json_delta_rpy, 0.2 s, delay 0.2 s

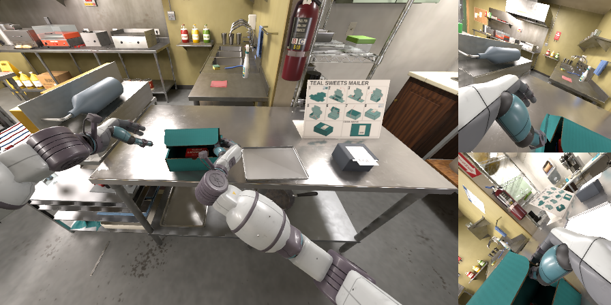R 750 35 112, 90 39 -22, 40 -92 1, 0, tips 22 47 153, 30 68 156, 6 67 155. L 707 325 180, 50 -59 -63, -80 -60 -7, 74, tips 21 -11 153, 30 -105 154, 6 -105 154. Base. Head 0 42. Camera 203 0 550, 74 0 -67, 0 -100 0

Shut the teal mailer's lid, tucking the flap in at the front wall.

{"left": {"position": {"x": 5.0, "y": -10.9, "z": 13.8}, "rotation": {"roll": 6.1, "pitch": 2.8, "yaw": -4.2}}}
